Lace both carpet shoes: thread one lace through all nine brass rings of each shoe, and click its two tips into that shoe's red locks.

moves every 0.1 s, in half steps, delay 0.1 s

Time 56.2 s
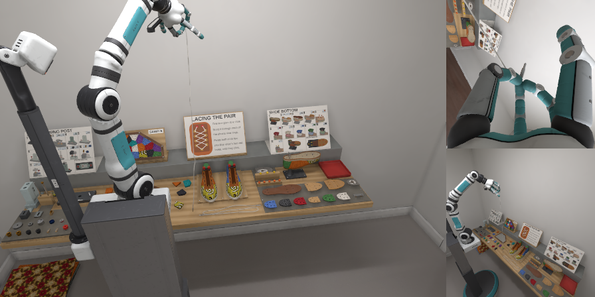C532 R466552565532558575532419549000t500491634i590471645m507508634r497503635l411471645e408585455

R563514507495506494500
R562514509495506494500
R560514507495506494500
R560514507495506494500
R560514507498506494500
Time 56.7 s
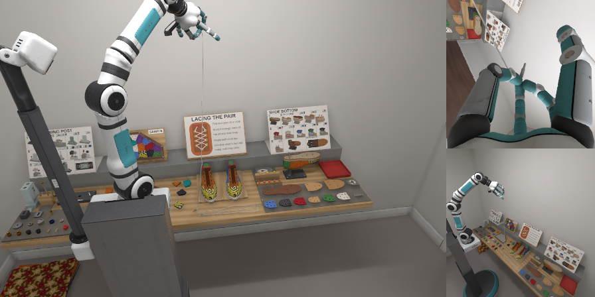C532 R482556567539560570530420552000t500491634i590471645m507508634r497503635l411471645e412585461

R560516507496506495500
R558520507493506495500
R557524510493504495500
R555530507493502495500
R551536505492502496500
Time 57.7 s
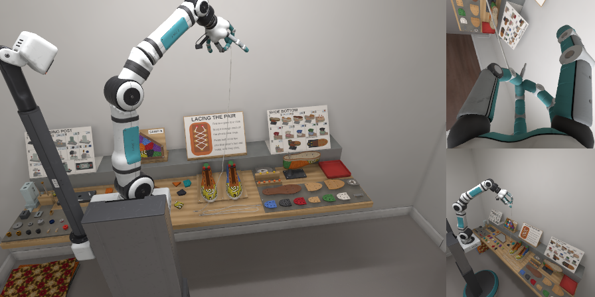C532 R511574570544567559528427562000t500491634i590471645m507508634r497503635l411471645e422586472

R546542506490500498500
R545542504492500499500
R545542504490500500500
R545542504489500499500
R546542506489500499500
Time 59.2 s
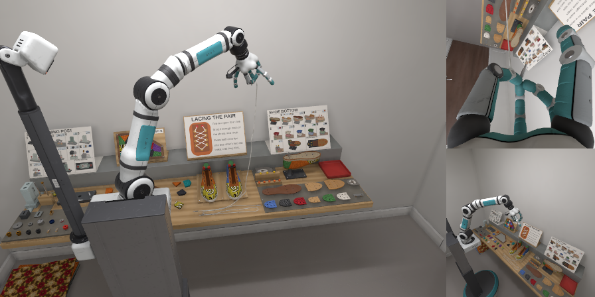C532 R536615574537585538528451582000t500491634i590471645m507507634r497502635l411471645e440592486

R500516497
hold
hold
hold
hold
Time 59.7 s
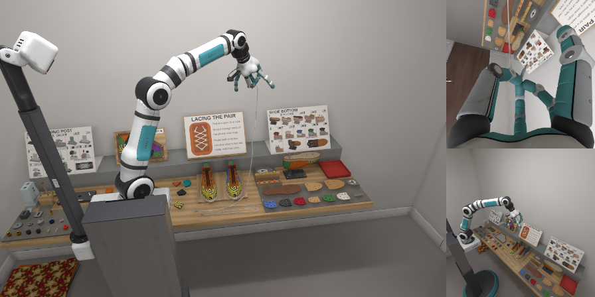C532 R536618574536586537528452583000t500491634i590471645m507507634r497502635l411471645e440592487

hold
R495498497
hold
R495496497
hold
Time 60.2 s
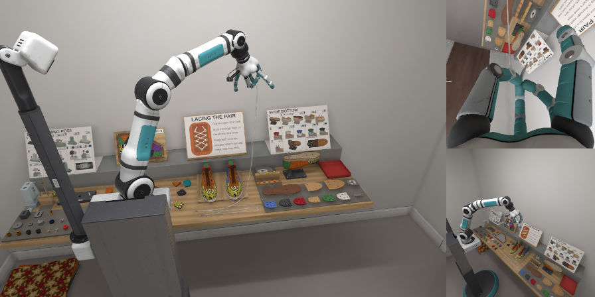C532 R536618574536586537528452583000t500491634i590471645m507507634r497502635l411471645e440592486

R497498497
hold
hold
hold
hold
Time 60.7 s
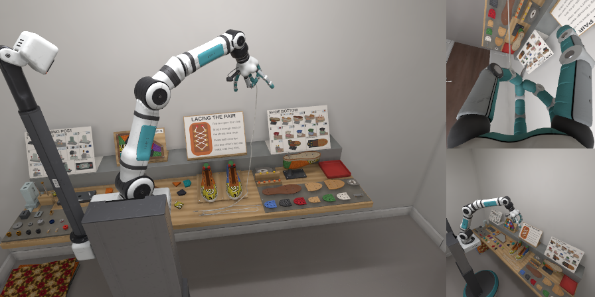C532 R536618574536586537528452583000t500491634i590471645m507507634r497502635l411471645e439592486

hold
hold
hold
hold
hold
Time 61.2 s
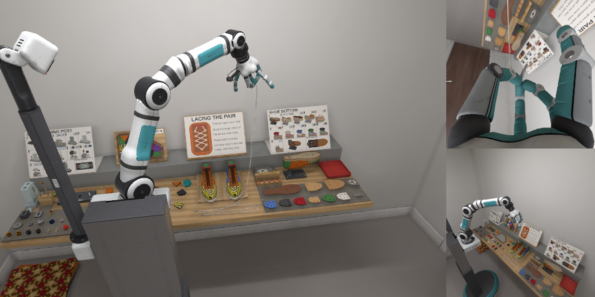C532 R536618574536586537528452583000t500491634i590471645m507507634r497502635l411471645e439592486

R499500498
R499506498e501508502
R497516497e501520502
R497526497e500530500
R497534497e500538500
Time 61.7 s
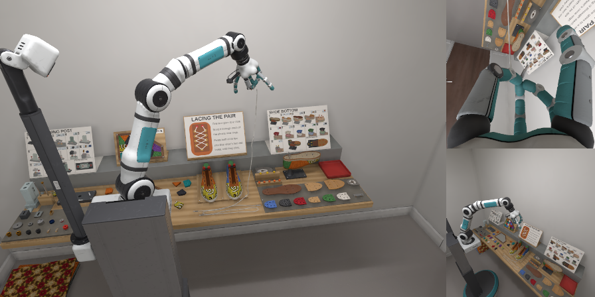C532 R536621574536586537528452583000t500491634i590471645m507507634r497502635l411471645e439596486

R499544498e500542500
R499554498e499542498
R499548498e499542498
R499542496e500542500
R499540496e500542500
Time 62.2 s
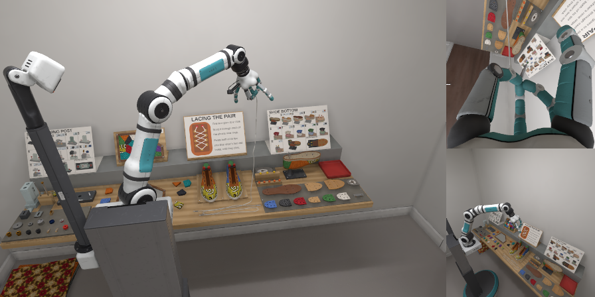C532 R536634574536586537528452583000t500491634i590471645m507507633r497502635l411471645e439607486

R497540497e500542500
R499538498e501542502
R499540498e500542500
R497540497e500542500
R497540497e500544500
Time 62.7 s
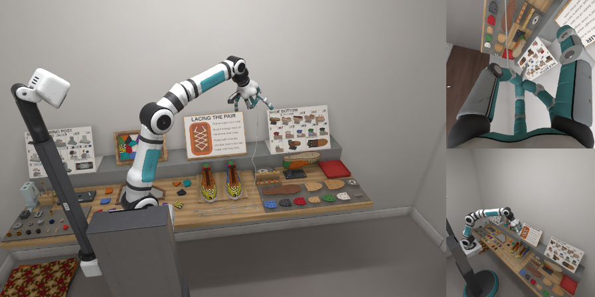C532 R536645574536586537528452583000t500491634i590471645m507507634r497502635l411471645e439616486

R497540497e501544502
R499542498e501544502
R499540498e501544502
R499542498e500544500
R497542497e500544500
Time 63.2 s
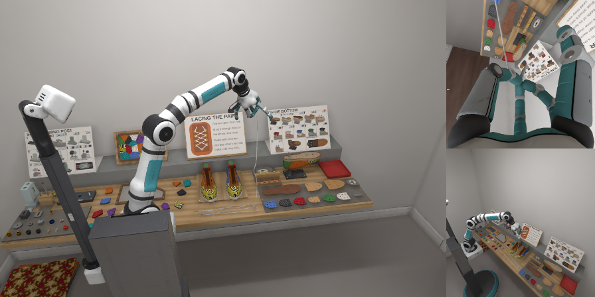C532 R536656574536586537528452583000t500491634i590471645m507507634r497502635l411471645e439628486

R497544497e500544500
R499542498e501544502
R499540498e501542502
R499536498e501542502
R497530497e503544503
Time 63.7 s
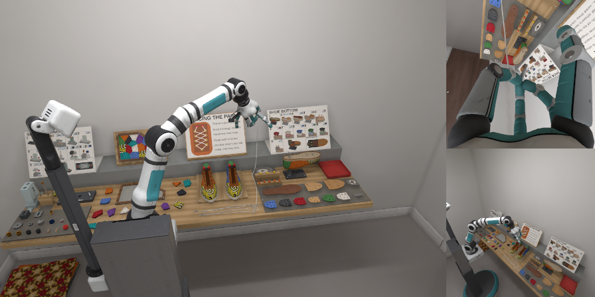C532 R536668574536586537528452583000t500491634i590471645m507507634r497502635l411471645e439640486

R497520497e504534502
hold
hold
hold
hold
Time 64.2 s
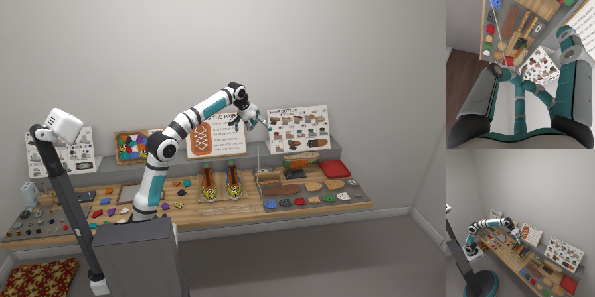C532 R536672574536586537528452583000t500491634i590471645m507507633r497502635l411471645e439646486

hold
hold
hold
hold
R488504502498498504500
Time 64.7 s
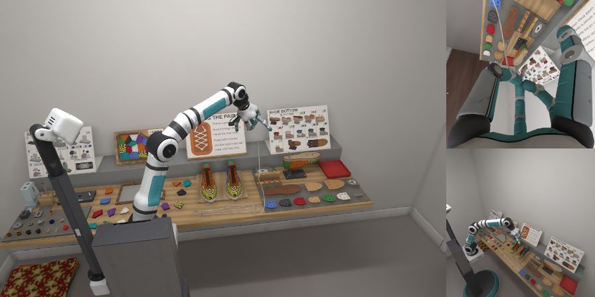C532 R536672574536586537528452583000t500491634i590471645m507507633r497502635l411471645e439646486

R474510506498496510500
R459518510496494514500
R446526511496492517500
R437534508494492515500
R433542501493494514500
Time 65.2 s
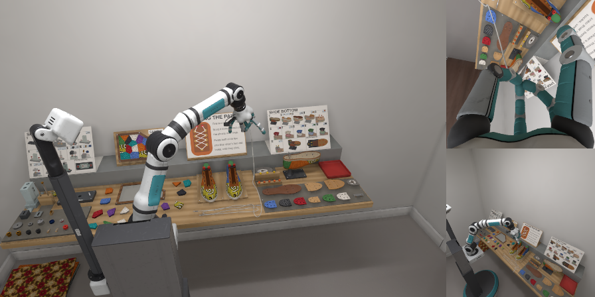C532 R524678576524591535529459587000t500491634i590471645m507507633r497502635l411471645e438646486

R431550495492496512500
R428554492490496510500
R429554489491498508500
R429554489491498508500
R431554489491498508500
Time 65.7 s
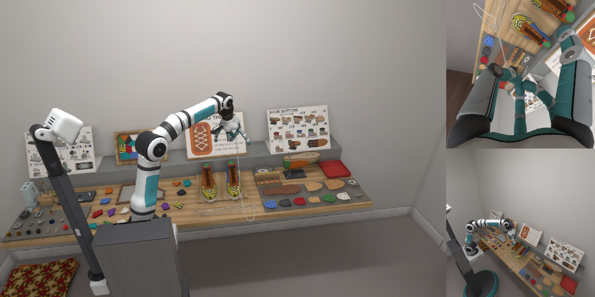C532 R505693575515595528529468590000t500491634i590471645m507507633r497502635l411471645e429642481

R431554489491498508500
R430554491491498508500
R430554491491498508500
R431554492491498508500
R431554492491498508500
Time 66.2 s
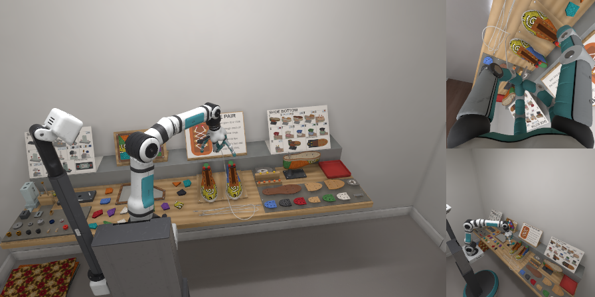C532 R486708573508598520530478593000t500491634i590471645m507507633r497502635l411471645e423640477

R431556489491498508500
R431556489491498508500
R433554491491498508500
R435552491491498508500
R450548490492500506500
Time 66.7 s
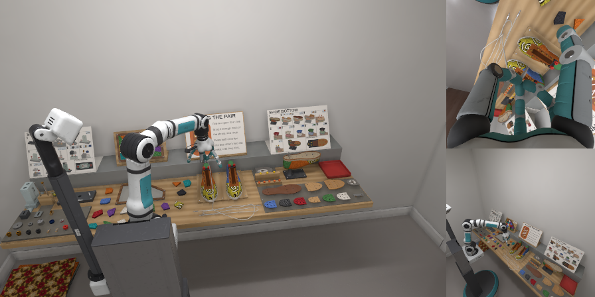C532 R470722571503599513529487595000t500491634i590471645m507507633r497502635l411471645e420640475

R467544486494500505500
R495540481
R519540479498500504500
R539540478500500503500
R551540484
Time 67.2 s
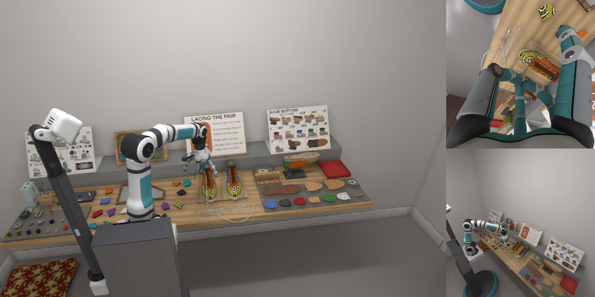C532 R466734566499600509530492595000t500491634i590471645m507507633r497502635l411471645e420640476

R558542491
R560544500
R560544507
R560544510
R560546510
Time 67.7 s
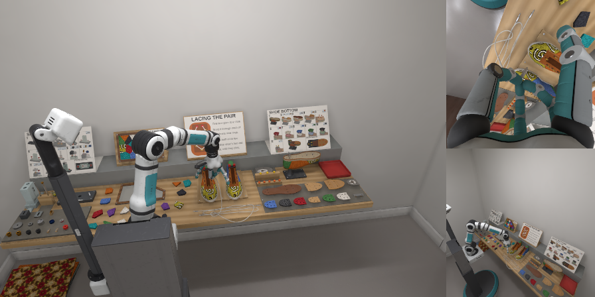C532 R484747566498600509530492595000t500491634i590471645m507507633r497502635l411471645e430643486

R559544508
R556542508
R552536506
R541528505
R528518503
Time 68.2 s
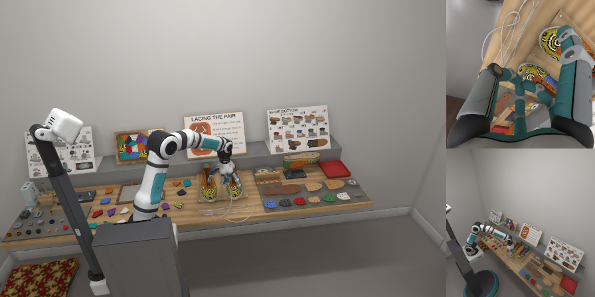C532 R498758569498600509530492595000t500491634i590471645m507507633r497502635l411471645e440649494

R511508501
R502502499
hold
hold
hold
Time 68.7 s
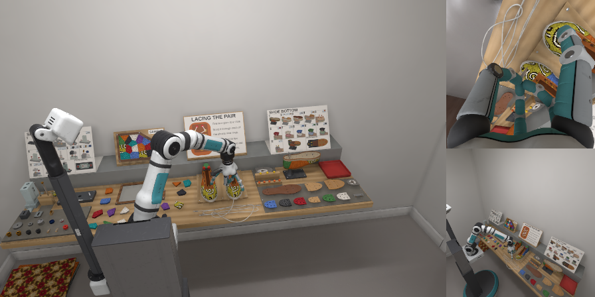C532 R500759569499600509530492595000t500491634i590471645m507507633r497502635l411471645e441650495

hold
R499484498
R497472500
R494472508500498500500
R487480519
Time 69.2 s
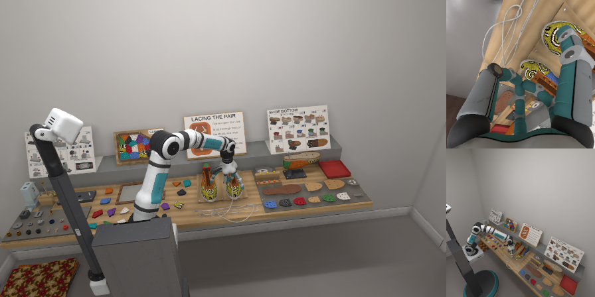C532 R499756569499600509529492595000t500491634i590471645m507507633r497502635l411471645e440649494

R478490536500496503500
R471500550501496504500
R464506561501494504500
R461506566503494503500
R460506567504492505500
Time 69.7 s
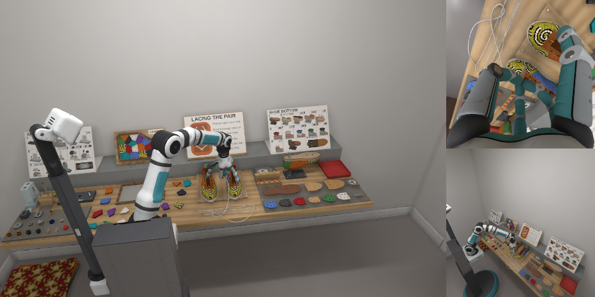C532 R492755582496600509525492596000t500491634i590471645m507507633r497502635l411471645e440652500

R460506564504490505500
R461506563505486506500
R461506566506482508500
R461506566506480508500
R461506566508480506500
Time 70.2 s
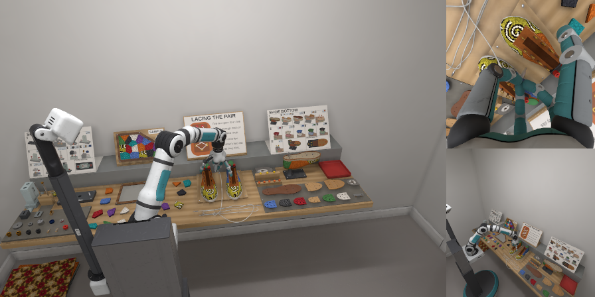C532 R481757602488599512512490599000t500491634i590471645m507507633r497502635l411471645e441659512

R460506564508480504500
R460506564505480503500
R460508567502480499500
R461510569499482496500
R460510567495486491500
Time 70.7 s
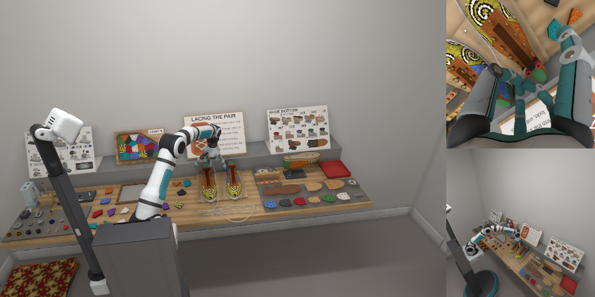C532 R470760621486598511494488599000t500491634i590471645m507507633r497502635l411471645e440669524

R463510565493488488500
R464510561493488488500
R468510552491488489500
R478514536494492492500
R488520520499496496500
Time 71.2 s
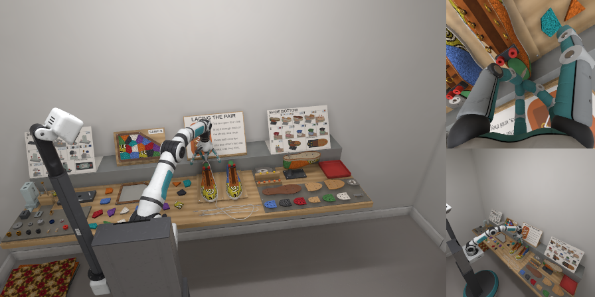C532 R462763635494600503483496598000t500491634i590471645m507507633r497502635l411471645e436683536

R497522505500498497500
R502522499
R506518498
R512514498
R514512499
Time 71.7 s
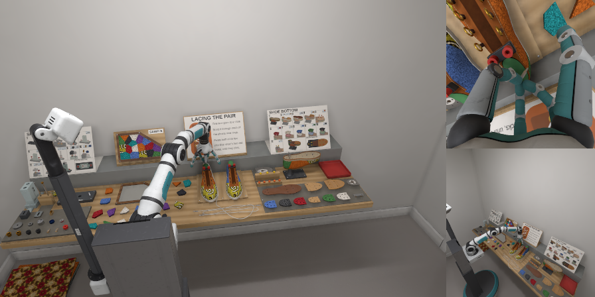C532 R463769637495600502482497598000t500491634i590471645m507507633r497502635l411471645e436689539

R514512499
R511512501
R508512501
R506514498
R503514497
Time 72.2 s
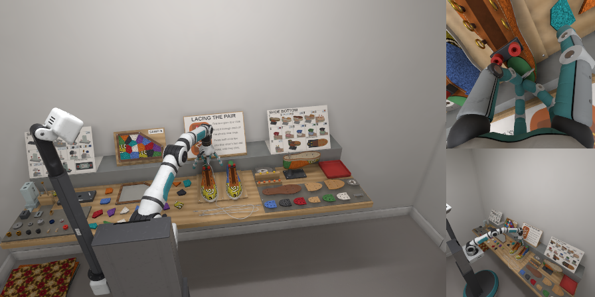C532 R466773638495600502482497598000t500491634i590471645m507507633r497502635l411471645e438692540

Rt500503496i506498497m497498497r502500498l494498497
Rt500498497i516495491m499502498r498505498l487496492
Rt500495498i518494488m501504499r494510500l479493486
Ri515495490r495510500l483495488
Rt500494501i510496492m501502500r497506499l488497491
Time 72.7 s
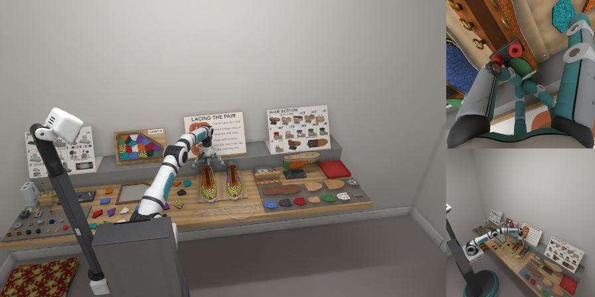C532 R466774638496600502482497598009t500489631i607466634m508511632r492510633l392465634e438693541

Rt500494502r499502499
R501500494t500494503l498499498
R501500494t500494503
R501492494t500494504
R502482493501504502500t500494504
R503482495501512502500t500495503
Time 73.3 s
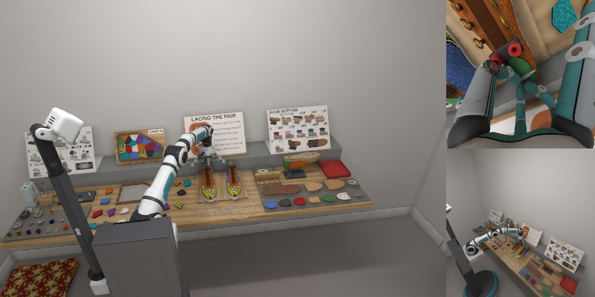C532 R466773638496600502482498598013t500485632i613463629m509512633r491512632l388463629e438693540

R500488497500520500500t500497502
R499494498500526500500t500501500
R497496500498528501500t500503499
R499496498498526501500t500504498
R499498498500522500500
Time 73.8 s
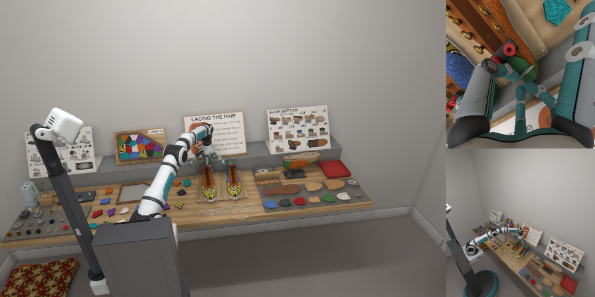C532 R466771638495600502503498600014t500484634i613463629m509512633r491512632l387463629e438693540

R499496496500514500500
hold
hold
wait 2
R496508498500498500500
R492516496500496500500
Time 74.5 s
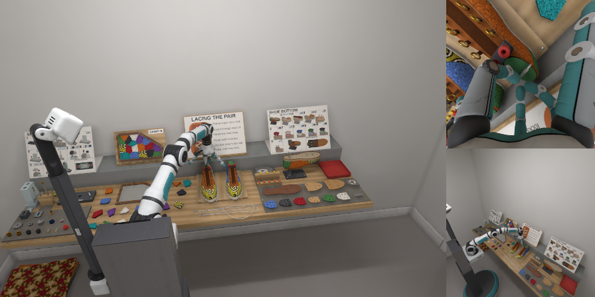C532 R466771637495600502511498599013t500486633i613463629m509512633r491512632l387463629e438692540

R493520495
R497514497
R500508497
hold
Rt500501500m499499500r501499500
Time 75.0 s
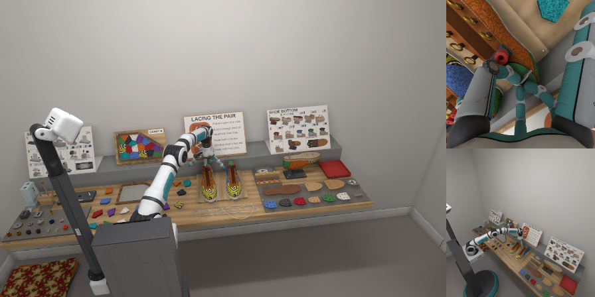C532 R465775637495600502509499600013t500486632i613463629m509512633r491512632l387463629e438693540

R499500498t500504501m497496500r503496500
hold
Rt500504501m497496500r503496500
Rt500504501m496496500r503496500
Rt500499500m499500499r504495500
Rr505494501
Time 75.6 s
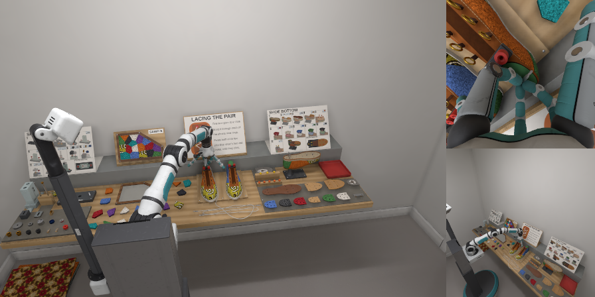C532 R465775637495600502509499600004t500491633i613463629m507508634r493508634l387463629e438693541

Rr506494499
Rm499500499r506495498
Rt500501500m498499499r503499498
Rt500503498i498501501m497497497r503498496l503501503
Rt500504497i495502505m496496497r504497496l506502505
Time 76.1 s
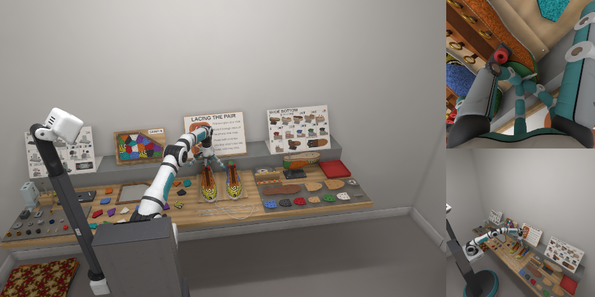C532 R465775638495600502509498600002t500490633i612463629m508508633r496503635l388463629e438693541

Ri494502505l506502505
R499490496i494502505m496497497l506502505
R499480496i492503506l506502505
R499472498i496502503l506502505
R499472498t500502499m497498498r503498498l506502504
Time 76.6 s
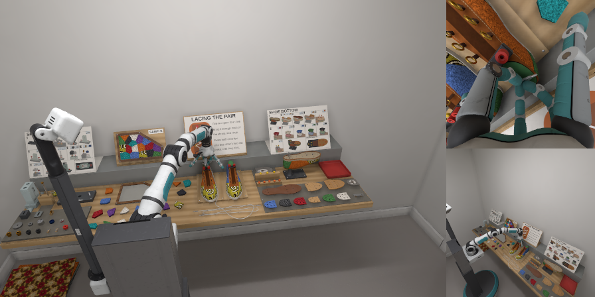C532 R465773637495600502509499600001t500490632i601467639m507508633r496503634l395466636e437692540

R499474498i504498497m497499498r502499498l502501501
R500476497i507498495l499500499
R500484497i507497494r503499498l500500499
Ri506498495
Rl499500500
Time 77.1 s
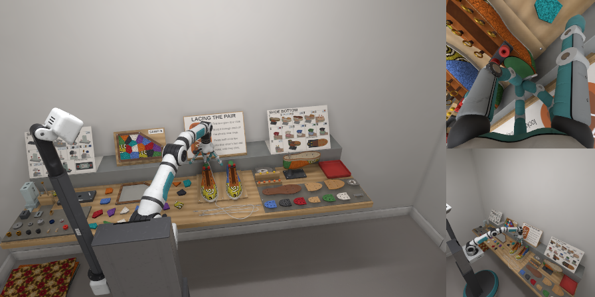C532 R465768637495600502509499600001t500490632i601467639m507508633r496503634l400468639e437690540

hold
Rr503498498
R500496497m497498498l499500499
R501490494502498499500l498499498
R503484487504496499500
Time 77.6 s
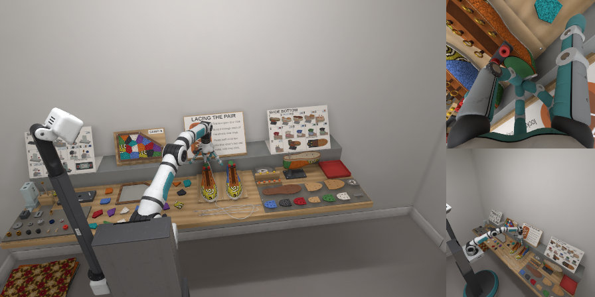C532 R465768637495600502509499600001t500490632i601467639m507508633r496503634l398467638e437690539

R507488471510494497500i504499497l501500501
R511494457515490493500l503501502
R515500446519488492500r503498497
R517506439525486492500t500503498i502499498m497497498r504497497l501500501
R517508436526488494500i500500499m496497497l503501502
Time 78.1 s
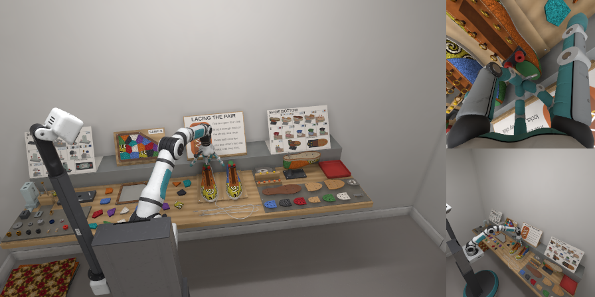C532 R468766628499599515500485599001t500490632i603467638m507508633r496503634l400467639e436669526

R518508433526490494500t500504497i499500500
R517510442524492498500t500503498l502501501
R513510456520494499500t500502499i503499498m497498498r503498498l501500500
R512508467516496500500i506498496l500500499
R510508468513496500500i507498495l499500499
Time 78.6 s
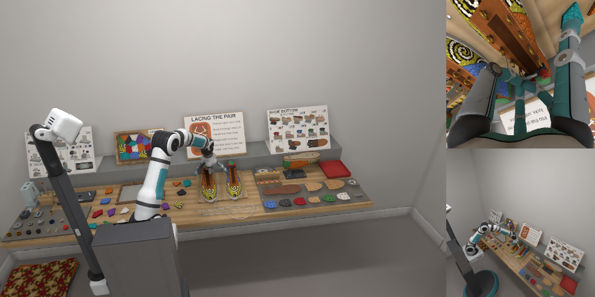C532 R472769615501593536492464593001t500490633i599468641m507508633r496503635l403468641e436657512

R512510459513494500500i505498496l497499498
R516514448517490499500i504499497
R521518438516488497500l497499499
R525520430509486492500
R523520434502484490500
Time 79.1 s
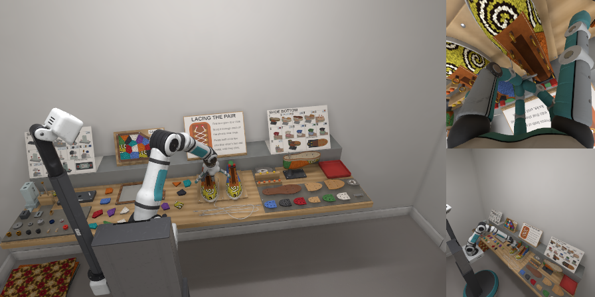C532 R476773604499588547485453587001t500490633i605466636m507508633r496503635l399467639e437653505

R518518446500484490500t500502498l497499497
R510518465499488493500t500503498i499500500
R504520483499494496500i499500501m497497497r504497497l498499498
R499524498i498500501
R495522507499498498500i496501503l497499498
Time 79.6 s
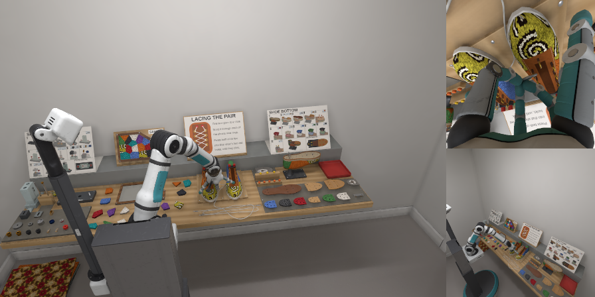C532 R480778592500588548472454584001t500490633i605466636m507508633r496503635l399467639e439652502

R495516507t500502498i497501502m497498498r503498498l496499497
R497506503500500500500l495499496
Rl496499497
hold
Ri499500500
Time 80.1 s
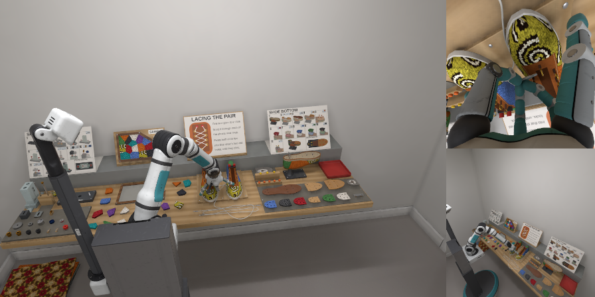C532 R479782594500588548472454584001t500490633i602467638m507508633r496503635l397467638e440654504

R499498498l498499498
hold
Ri501500500
hold
R497498497i499501501
